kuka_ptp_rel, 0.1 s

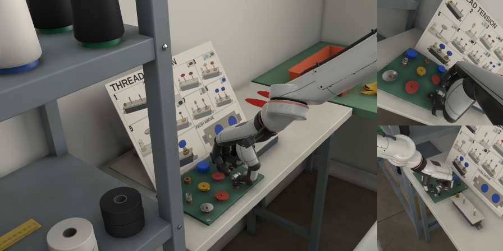R joints -21 -9 137 -47 26 52, 502 131 6, 0 0 -100, 100 -6 0, 12, tips 24 43 155, 25 90 156, 9 61 105, -14 57 93, -30 55 84. Torso joints 304. Base. Camera -41 831 656, 62 -62 -48, -72 -69 -5

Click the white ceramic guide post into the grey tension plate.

PTP_REL {A1 0.01, A2 -0.23, A3 -0.11, A4 0.46, A5 0.30, A6 -0.66}
GRIP(12.2)
